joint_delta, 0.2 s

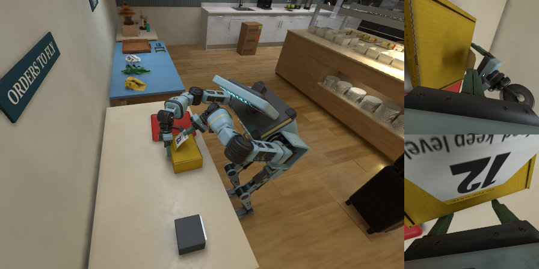R joints 133 11 -93 59 -74 81 47, 645 -23 74, 7 24 -97, -3 97 24, 88. L joints 148 11 -93 110 -118 92 10, 532 -20 179, 79 1 -62, 62 1 79, 0. Torso joints 319. Base. Camera 712 734 893, -25 -69 -68, -95 30 5

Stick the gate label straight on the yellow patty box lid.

L497501498504496499503499 B500500500
